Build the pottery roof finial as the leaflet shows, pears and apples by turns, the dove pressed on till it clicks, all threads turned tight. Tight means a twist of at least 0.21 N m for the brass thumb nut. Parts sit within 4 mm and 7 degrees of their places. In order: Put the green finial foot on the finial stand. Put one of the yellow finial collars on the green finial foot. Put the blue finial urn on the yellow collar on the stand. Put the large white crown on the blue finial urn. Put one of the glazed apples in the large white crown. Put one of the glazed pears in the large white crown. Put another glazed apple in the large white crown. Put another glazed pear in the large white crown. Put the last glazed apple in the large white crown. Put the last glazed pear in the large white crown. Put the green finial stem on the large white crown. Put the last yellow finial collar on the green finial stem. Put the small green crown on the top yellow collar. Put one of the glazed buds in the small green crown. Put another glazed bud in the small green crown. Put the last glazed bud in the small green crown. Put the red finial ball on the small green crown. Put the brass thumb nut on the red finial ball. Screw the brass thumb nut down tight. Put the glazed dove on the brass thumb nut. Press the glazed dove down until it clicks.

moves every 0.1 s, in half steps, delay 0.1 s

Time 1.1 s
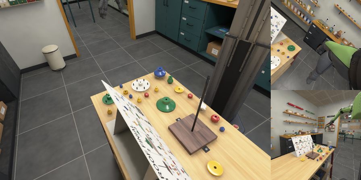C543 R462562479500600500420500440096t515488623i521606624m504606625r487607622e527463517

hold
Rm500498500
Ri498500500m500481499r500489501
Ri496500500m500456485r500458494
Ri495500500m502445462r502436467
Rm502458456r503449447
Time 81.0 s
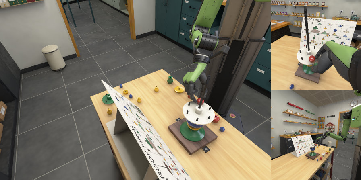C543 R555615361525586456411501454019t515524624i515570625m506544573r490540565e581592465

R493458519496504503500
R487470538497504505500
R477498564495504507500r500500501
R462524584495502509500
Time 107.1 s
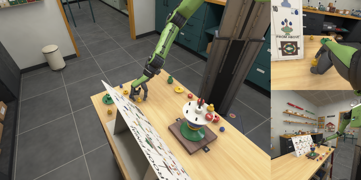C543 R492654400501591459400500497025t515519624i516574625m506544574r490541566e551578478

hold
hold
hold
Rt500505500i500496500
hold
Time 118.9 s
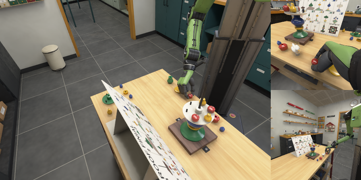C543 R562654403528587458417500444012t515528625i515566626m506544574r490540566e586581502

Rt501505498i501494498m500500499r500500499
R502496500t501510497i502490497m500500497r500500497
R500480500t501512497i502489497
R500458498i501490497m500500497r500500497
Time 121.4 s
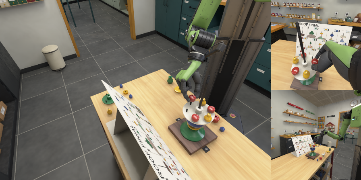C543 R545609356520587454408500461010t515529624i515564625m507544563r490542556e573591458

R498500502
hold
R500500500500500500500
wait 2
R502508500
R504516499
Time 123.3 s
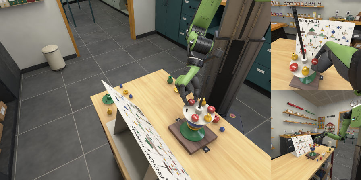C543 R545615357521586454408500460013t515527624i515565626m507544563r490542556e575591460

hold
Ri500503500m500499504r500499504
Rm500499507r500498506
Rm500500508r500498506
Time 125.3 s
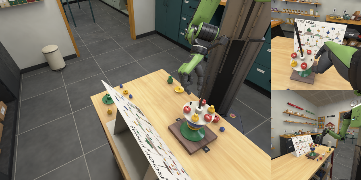C543 R546607365520589459406506466018t515524624i515570625m506543574r490540566e573591462

R415524530505524503500
R427524527503520504500
R444518520501514504500
R463512511500510502500
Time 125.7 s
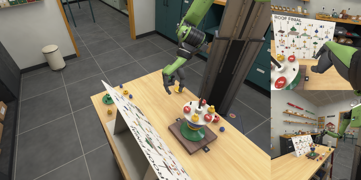C543 R530613371511591460402504482018t515524624i515570625m506543574r490540566e562586466

hold
hold
R498498502
hold
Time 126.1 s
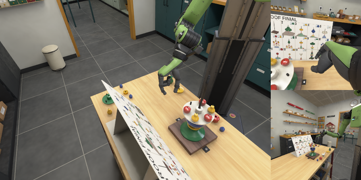C543 R527614371510591459401504485018t515524624i515570625m506543574r490540566e559585467

R500504502
R500516500e500518500
R502534500e500534500
R502548498e502544500
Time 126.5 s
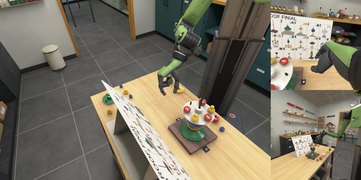C543 R526616372509591459401504485018t515524624i515570625m506543574r490540566e559586468

R502552498e504544501
R500548498e502544500
R502542500e500544500
R502532500e498542498
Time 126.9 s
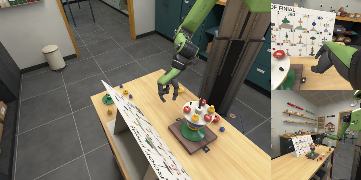C543 R526627372510591459401504485018t515524624i515570625m506543574r490540566e560595468

R500518500e496528501
hold
hold
hold
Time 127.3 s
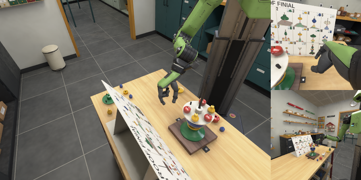C543 R526630372509591459401504485018t515524624i515570625m506543574r490540566e559601467

hold
R482502517496506503500t500497500i499504500
R460504534490512503500t500495500i499505500
R439506551485516506500i500505500
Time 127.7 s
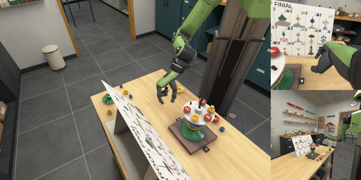C543 R524630374507590457401502488020t515522624i515571625m506543574r490540566e558600469

R424508559482518505500
R415508559484518504500
R412510551484518502500
R409514543486518500500
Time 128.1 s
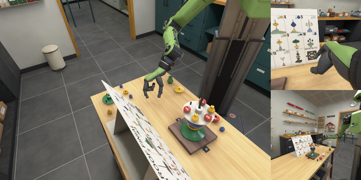C543 R507632385498585447400498501025t515519624i515575625m506543574r490540566e546589483

R406518538488516500500
R405522530488516500500
R404526524490514499500
R402528518490514501500
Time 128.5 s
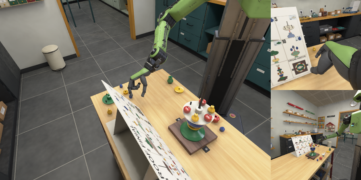C543 R487637393492579439401500513025t515519624i515575625m506543574r490540566e538580487

R403532516490514501500
R405536512490512501500
R408534509492512503500
R426528507494510503500
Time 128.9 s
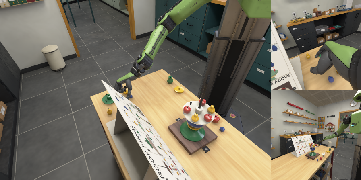C543 R467644396486574434402500521025t515519624i515575625m506543574r490540566e537582480

R448520503494508501500
R472510500
R490500497
hold
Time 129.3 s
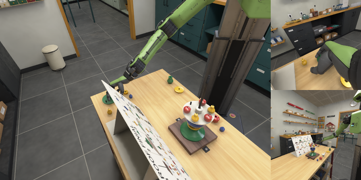C543 R458648397482572433403501526025t515519624i515575625m506543574r490540566e538585471

hold
hold
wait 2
R491504479
R482508458500502502500
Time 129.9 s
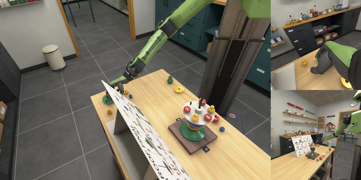C543 R457648396482572433403500526025t515519624i515575625m506543574r490540566e537585471

R480516446
R481520450
R486520462500500500500
R491516477
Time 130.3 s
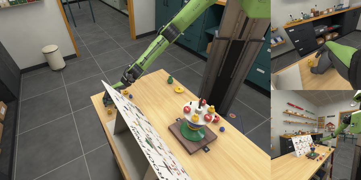C543 R454651387482572433404500526025t515519624i515575625m506543574r490540566e538587455

R494512487
R495508491500498500500
R497508490
R499506490
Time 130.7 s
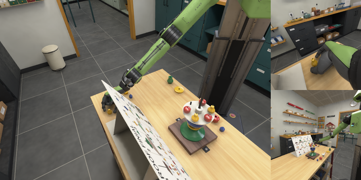C543 R452654383482572433403500526025t515519624i515575625m506543574r490540566e538586446

hold
R500500500
hold
hold
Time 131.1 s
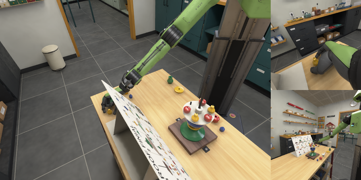C543 R452655381482572433403500525025t515519624i515575625m506543574r490540566e538585442

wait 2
Rt500505500i500496500
hold
Rt500505500
Rt500504500i500496500
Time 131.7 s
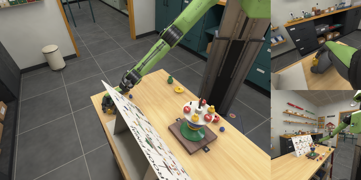C543 R452655382482572433403500525021t515522624i515573625m506543574r490540566e538586443

Rt500504500
Rt500504500i500496500
Rt500504500i500496500
Rt500504500
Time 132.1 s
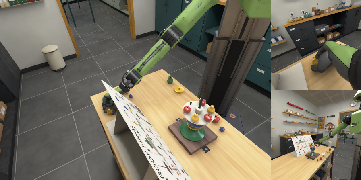C543 R452655382482572433403500525014t515527624i516569625m506543574r490540566e538586443

Rt499504500i499496500
Rt500504500i500496500
Rt500502499i500498499
Rt501506498i501494498m500500499r500500498
Rt501509497i501491497m500500497r500500497
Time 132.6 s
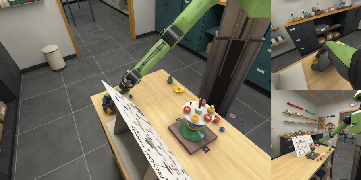C543 R452655382482572433403500525010t515530625i515566626m506543574r490540566e538586443

hold
R500494500m500500497r500500497
R500482500500502500500m500500497r500500497
R500470500m500500497
